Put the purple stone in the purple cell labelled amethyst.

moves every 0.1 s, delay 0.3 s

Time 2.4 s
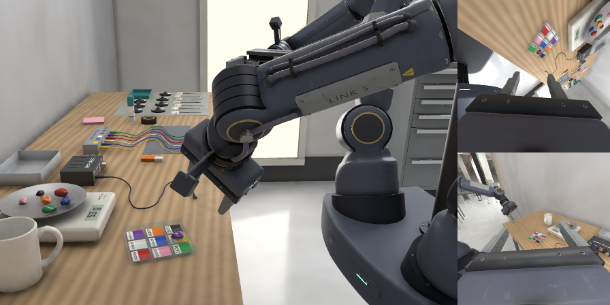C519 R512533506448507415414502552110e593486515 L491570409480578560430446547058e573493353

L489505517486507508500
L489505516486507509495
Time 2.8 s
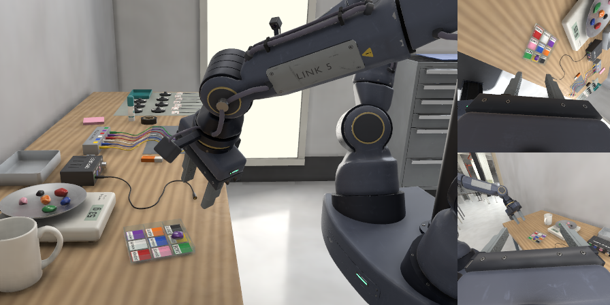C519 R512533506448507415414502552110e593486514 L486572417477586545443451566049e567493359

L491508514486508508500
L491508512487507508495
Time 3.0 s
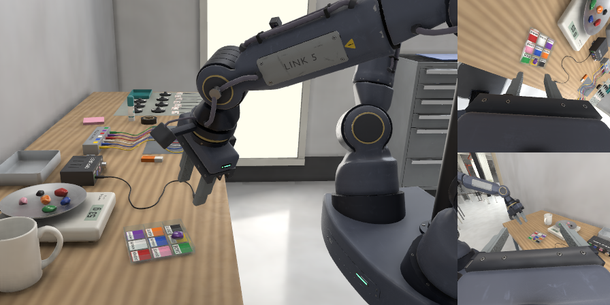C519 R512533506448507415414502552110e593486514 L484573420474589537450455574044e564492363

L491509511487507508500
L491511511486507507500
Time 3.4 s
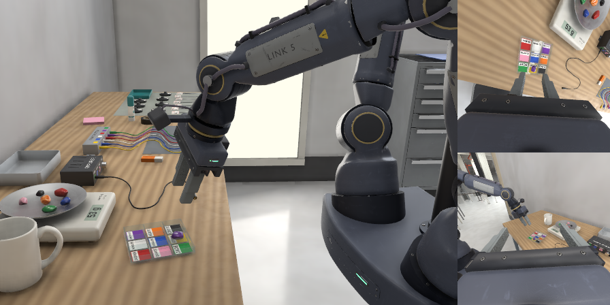C519 R512533506448507415414502552110e593486514 L479577426467592522464466587035e559492372

L494524513494500485500
L495525512494500484500
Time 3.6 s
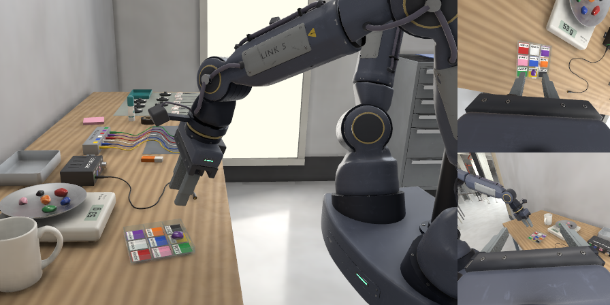C519 R512533506448507415414502552110e593486514 L477580429464592514470474592035e557492378

L496525510494500484500
L498523507495500486500
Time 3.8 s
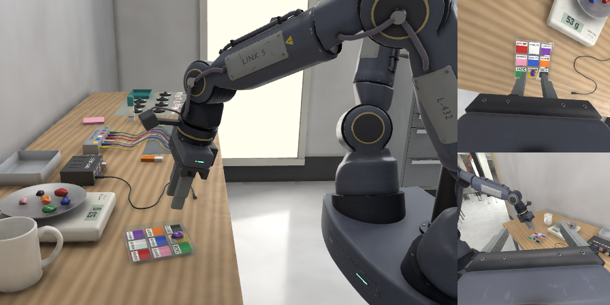C519 R512533506448507415414502552110e593486514 L475585432474596509469483594031e550495383

L499518504497500490500
L500511502498500494500
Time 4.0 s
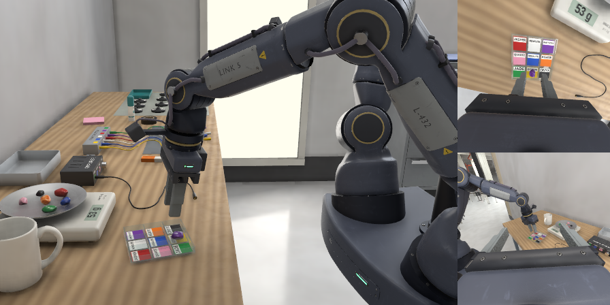C519 R512533506448507415414502552110e593486514 L474591434486599505467491594031e542501388

L500505500499500497500
L501502500
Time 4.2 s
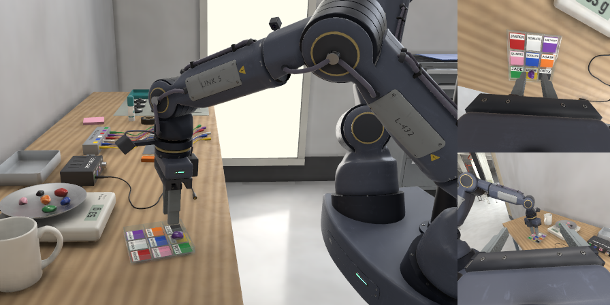C519 R512533506448507415414502552110e593486514 L473596436497600501467498594031e534509393

L501500499
hold
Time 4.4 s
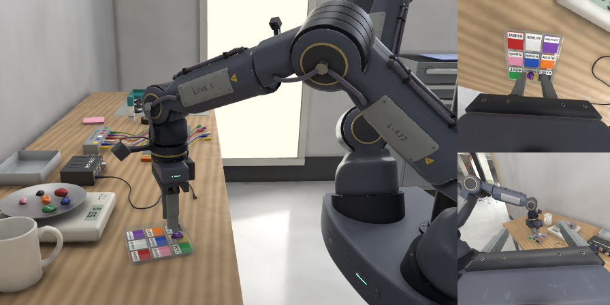C519 R512533506448507415414502552110e593486514 L473598436500600500467500594031e533510394

hold
hold
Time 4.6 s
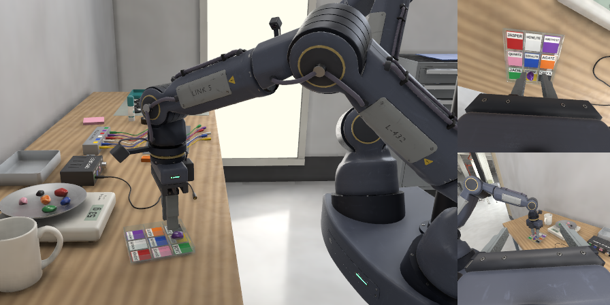C519 R512533506448507415414502552110e593486514 L473598436500600500467500594031e533511394

hold
L501498499
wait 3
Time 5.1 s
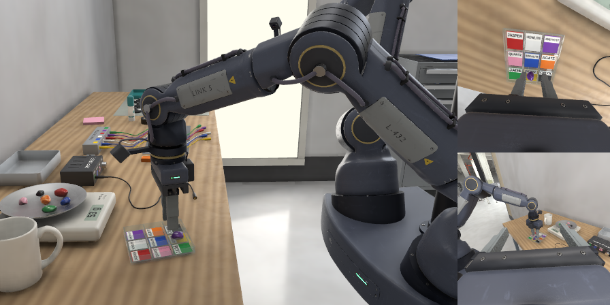C519 R512533506448507415414502552110e593486514 L473598436500600500467500594031e533511394

L502500499
L504502499e499501497
L505503499e499501497
L505503500e500500499
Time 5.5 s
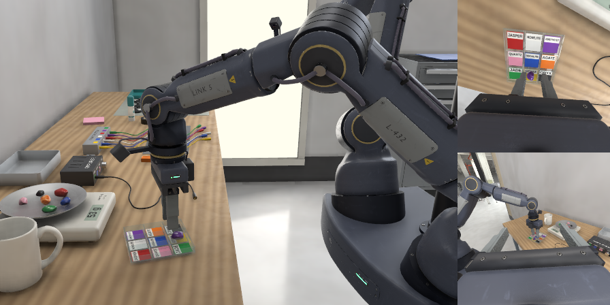C519 R512533506448507415414502552110e593486514 L473598436500600500467500594031e533511394

L505503501
L505503500
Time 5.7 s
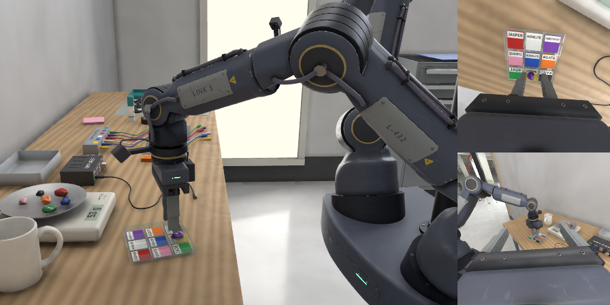C519 R512533506448507415414502552110e593486514 L473598436500600500467500594031e533511394

L504503499
L502503499500501500500
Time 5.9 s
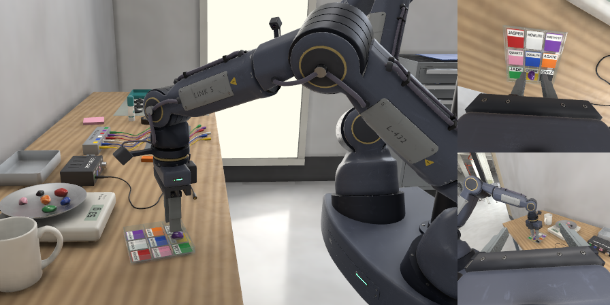C519 R512533506448507415414502552110e593486514 L474599436500600500467500594031e533511393

L502503500
L501502500
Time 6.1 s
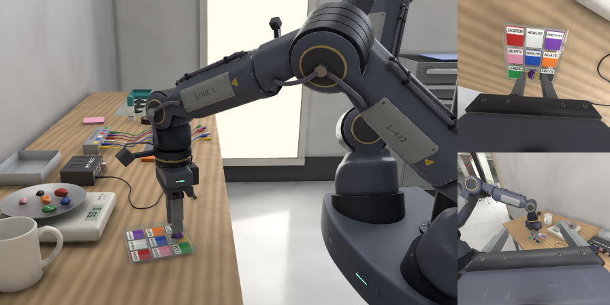C519 R512533506448507415414502552110e593486514 L475600436500600500467500594031e533511393

L501502499
L501502499
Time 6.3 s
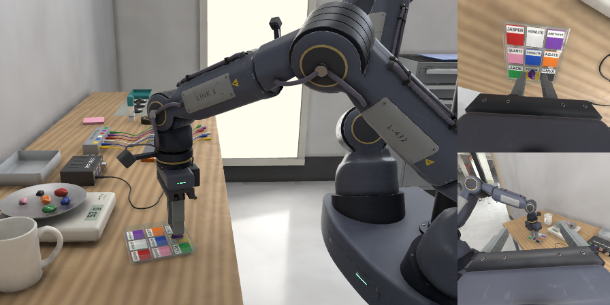C519 R512533506448507415414502552110e593486514 L475601436500600500467500594031e533511393

L501503499
L501502499
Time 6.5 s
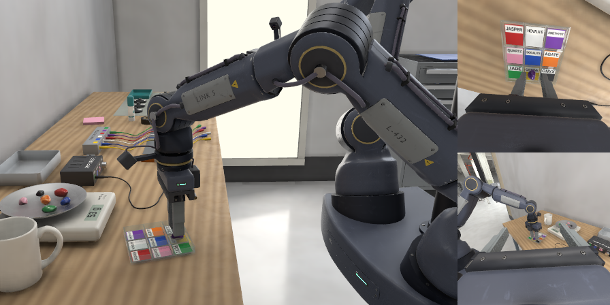C519 R512533506448507415414502552110e593486514 L475602437500600500468500595031e533511394

L501502499
L501503499
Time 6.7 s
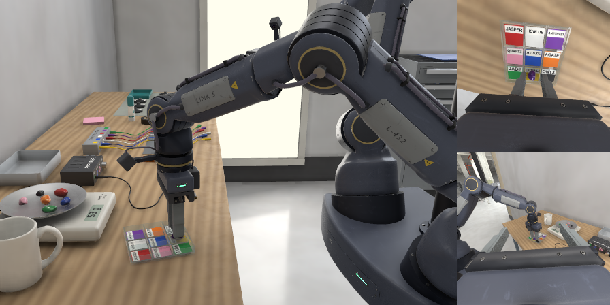C519 R512533506448507415414502552110e593486514 L475602436500600500468500595031e533511394

L501499499
hold
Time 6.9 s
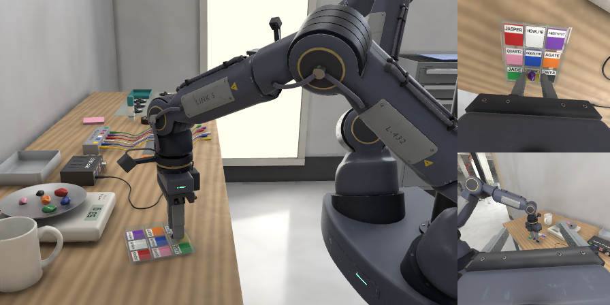C519 R512533506448507415414502552110e593486514 L475603436500600500468500595031e532511394

hold
hold
hold
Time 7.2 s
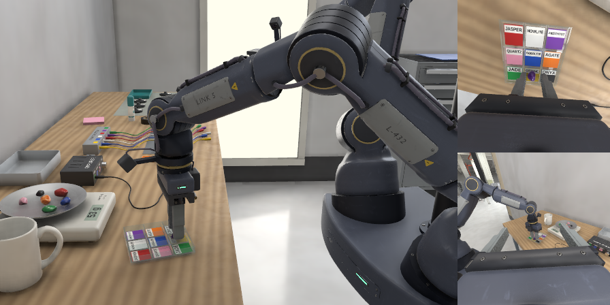C519 R512533506448507415414502552110e593486515 L475603436500600500468500595031e532511394

hold
L501499500
L501499502
L500499504
L499499504
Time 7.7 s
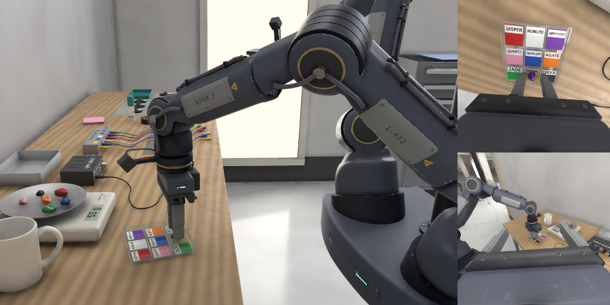C519 R512533506448507415414502552110e593486514 L475603436500600500467500595031e533511394

L500500504
L500500504
